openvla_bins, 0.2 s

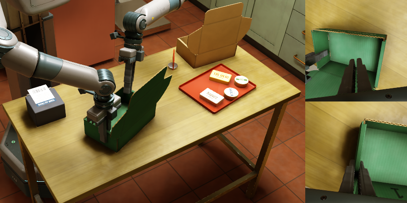R -173 131 1515, -6 75 66, 57 -52 63, 8. L -96 -45 1590, -12 94 32, 34 -26 90, 6. Base. Camera 1148, 6 -75 -66

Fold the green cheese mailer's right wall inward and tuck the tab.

128 128 128 128 128 128 13 112 132 120 107 111 125 5 128 128 128
